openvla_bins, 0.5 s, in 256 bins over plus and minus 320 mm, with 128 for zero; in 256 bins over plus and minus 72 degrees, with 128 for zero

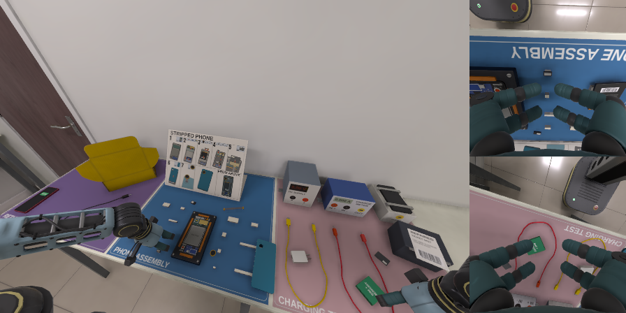R 390 367 366, 0 79 61, -100 4 -6, 35, tips 19 -26 110, 19 26 110, -19 26 111, -19 -26 110. L -281 319 585, 4 68 73, -98 -13 17, 15, tips 19 16 109, 19 -16 109, -19 -15 109, -19 15 109. Base. Camera 645, 0 -80 -61

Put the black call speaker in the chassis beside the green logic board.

128 128 128 128 128 128 81 128 128 128 128 128 128 128 128 128 128 128 128 128 136 135 128 130 129 34 128 128 128 128 128 128 128 128 128 128 128 128 128 128 128
